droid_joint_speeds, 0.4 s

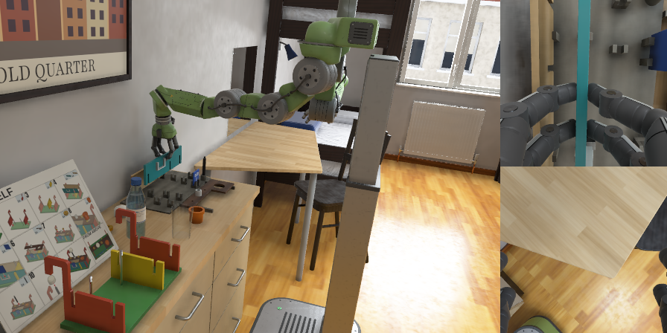R joints 91 -5 81 37 59 -116 88, 161 -723 224, 34 -28 -90, -71 -71 -5, 126, tips 18 -74 147, 18 74 147, -18 74 147, -18 -74 147. L joints -12 44 29 18 46 -108 47, 665 22 137, 0 -20 -98, -100 -1 0, 1, tips 19 7 145, 18 -10 146, -18 -10 145, -18 8 145. Torso joints 765. Base. Camera -92 1557 686, 24 -92 -32, -96 -28 9

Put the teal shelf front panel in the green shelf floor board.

[0.00, -0.08, 0.07, 0.05, 0.02, -0.03, 0.02, 0.00, 0.000, 0.000, 0.000, 0.000, 0.000, 0.000, 0.000, 0.000, 0.000, 0.000, 0.000, 0.000, 0.03, -0.03, 0.03, 0.01, 0.02, -0.02, -0.02, 1.00, 0.000, 0.000, 0.000, 0.000, 0.000, 0.000, 0.000, 0.000, 0.000, 0.000, 0.000, 0.000, 0.000, -0.003, 0.100, 0.000]
